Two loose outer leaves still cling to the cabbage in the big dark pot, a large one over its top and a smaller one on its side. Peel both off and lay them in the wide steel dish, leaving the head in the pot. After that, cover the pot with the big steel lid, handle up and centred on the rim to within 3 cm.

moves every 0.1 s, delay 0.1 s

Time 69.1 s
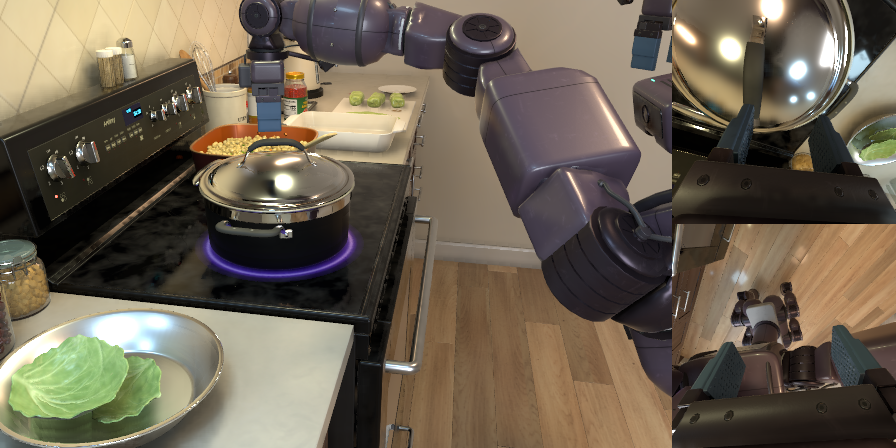C524 R636547517500600499583500556094e704542553 L473570513500600500508500400061e556535488

L495486453e503491495
L496489463e500496498
L497492474e500495497
L499496485
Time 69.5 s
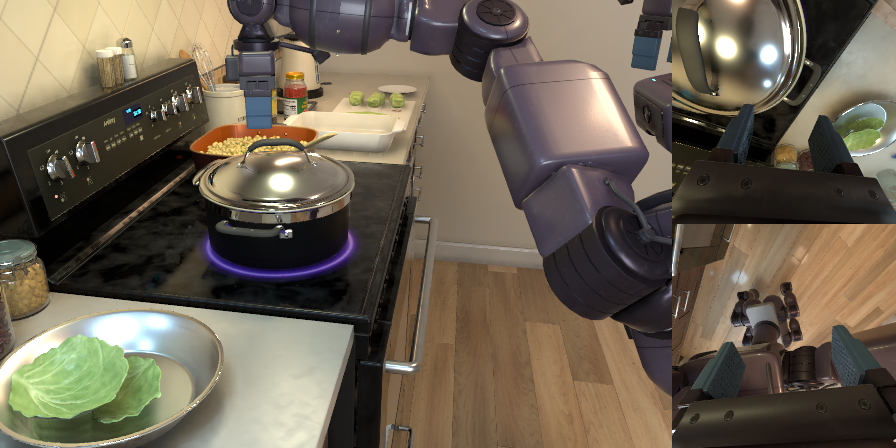C524 R636547517500600499583500556094e704542553 L472565497500600500507500400061e557532486

L499497493500500500500
hold
hold
hold
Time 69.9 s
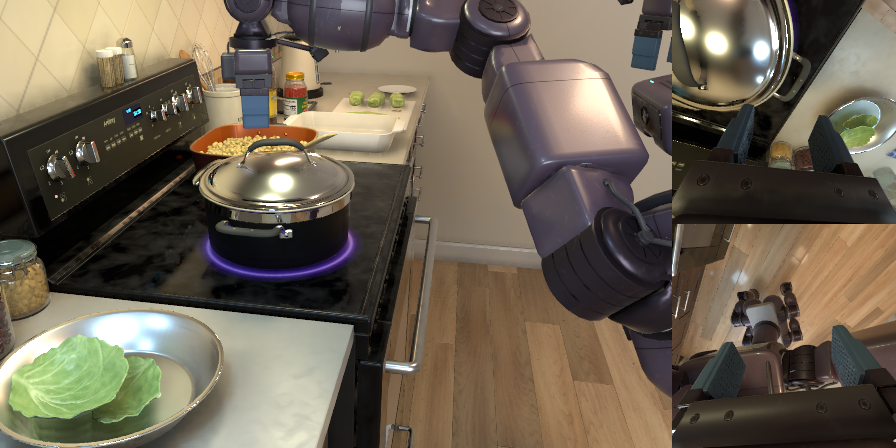C524 R636547517500600499583500556094e704542553 L471564493500600500507500400061e556531485

hold
hold
hold
hold
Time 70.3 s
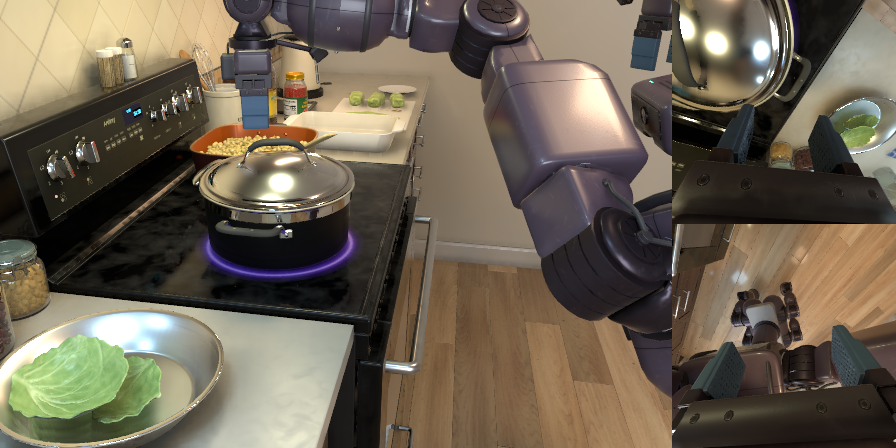C524 R636547517500600499583500556094e704542553 L471564493500600500507500400061e556531485

hold
hold
hold
hold
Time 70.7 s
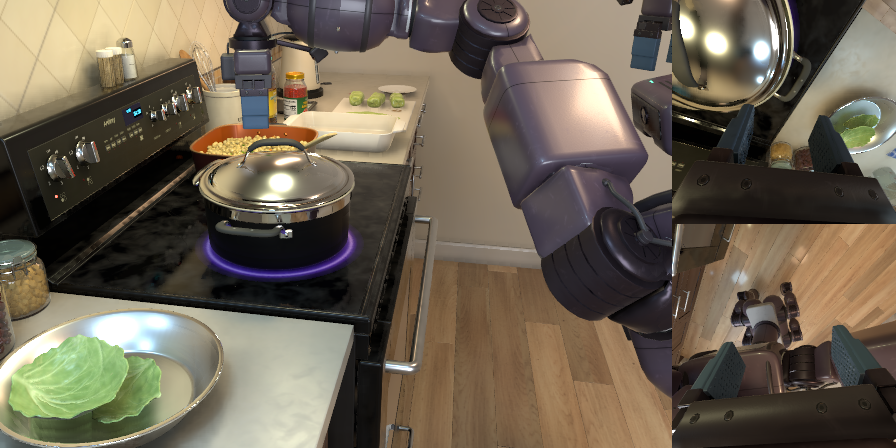C524 R636547517500600499583500556094e704542553 L471564493500600500507500400061e556531485

hold
hold
hold
hold
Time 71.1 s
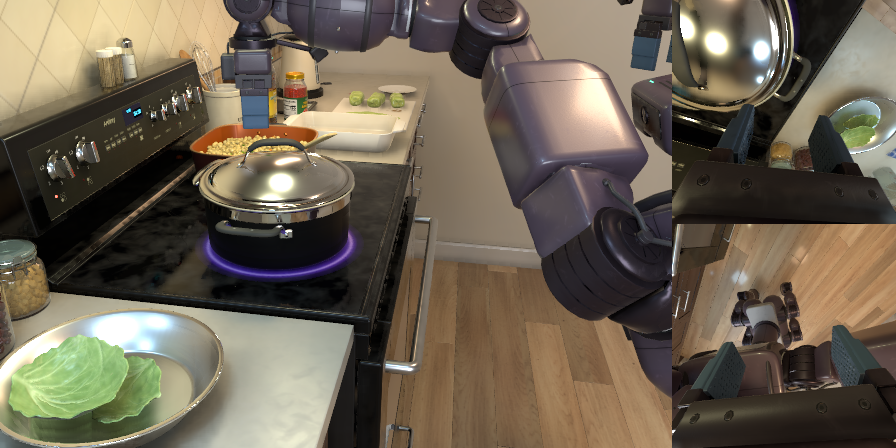C524 R636547517500600499583500556094e704542553 L471564493500600500507500400061e556531485

hold
hold
hold
hold
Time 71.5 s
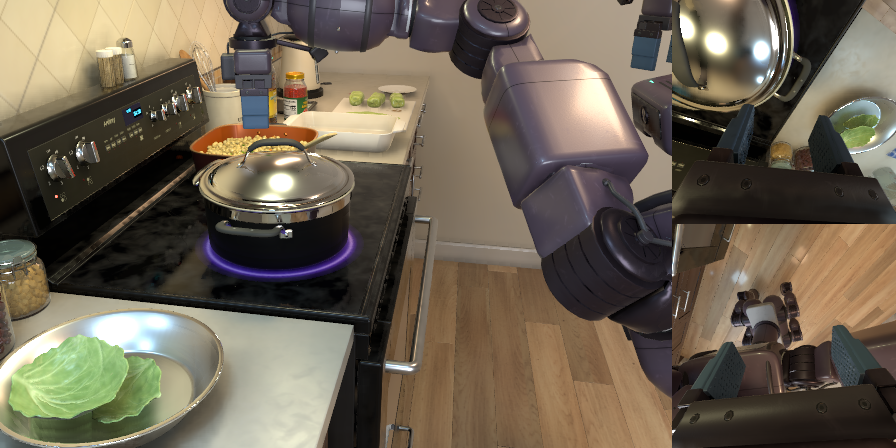C524 R636547517500600499583500556094e704542553 L471564493500600500507500400061e556531485

done
